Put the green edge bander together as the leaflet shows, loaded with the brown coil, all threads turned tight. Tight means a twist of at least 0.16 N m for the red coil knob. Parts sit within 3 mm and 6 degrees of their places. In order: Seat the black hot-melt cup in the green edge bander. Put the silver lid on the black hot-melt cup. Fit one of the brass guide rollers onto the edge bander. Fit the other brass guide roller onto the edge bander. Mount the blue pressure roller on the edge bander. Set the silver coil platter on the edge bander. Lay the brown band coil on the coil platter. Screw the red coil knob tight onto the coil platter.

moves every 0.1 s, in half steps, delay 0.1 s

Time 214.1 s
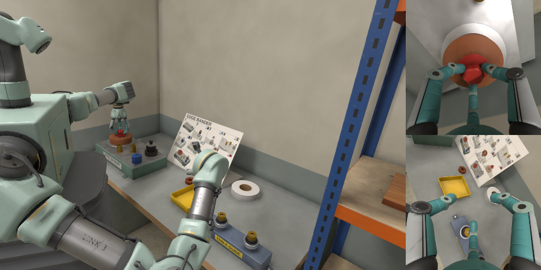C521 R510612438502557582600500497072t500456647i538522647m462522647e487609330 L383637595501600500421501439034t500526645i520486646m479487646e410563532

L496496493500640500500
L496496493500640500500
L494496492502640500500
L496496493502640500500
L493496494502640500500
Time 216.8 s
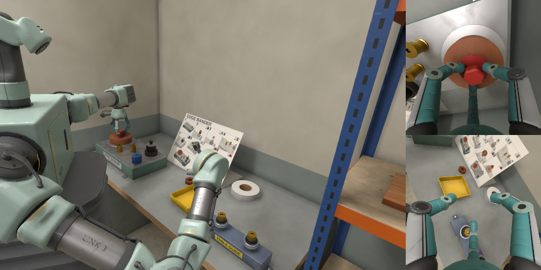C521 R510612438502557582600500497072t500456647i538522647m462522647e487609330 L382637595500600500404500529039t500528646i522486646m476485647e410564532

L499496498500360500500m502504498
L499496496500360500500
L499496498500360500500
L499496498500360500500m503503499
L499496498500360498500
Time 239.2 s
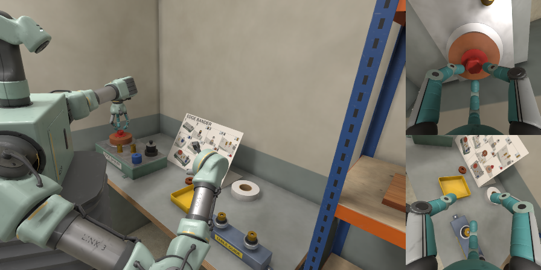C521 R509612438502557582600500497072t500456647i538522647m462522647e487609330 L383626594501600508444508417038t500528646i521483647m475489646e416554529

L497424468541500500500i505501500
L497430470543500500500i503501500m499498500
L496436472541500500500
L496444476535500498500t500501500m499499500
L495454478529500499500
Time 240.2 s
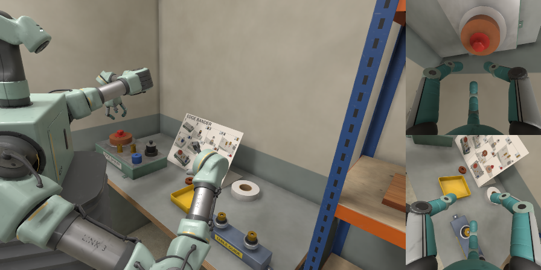C521 R509612438502557582600500497072t500456647i538522647m462522647e487609331 L383608588502589546444540427045t500531646i526484647m473485646e434545516

hold
hold
hold
hold
hold
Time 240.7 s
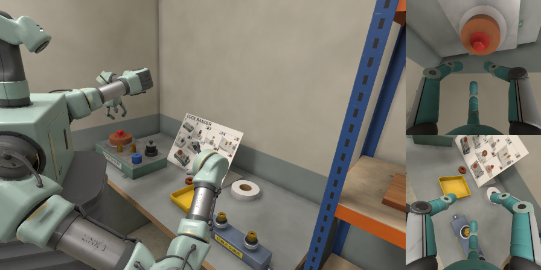C521 R509612438502557582600500497072t500456647i538522647m462522647e487609331 L383608588502589546444539427045t500531646i526484647m473485646e434545516

hold
hold
hold
hold
hold
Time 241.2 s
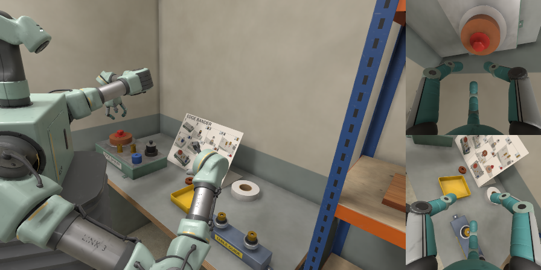C521 R509612438502557582600500497072t500456647i538522647m462522647e487609331 L383608588502589546444539427045t500531646i526484647m473485646e434545516

done
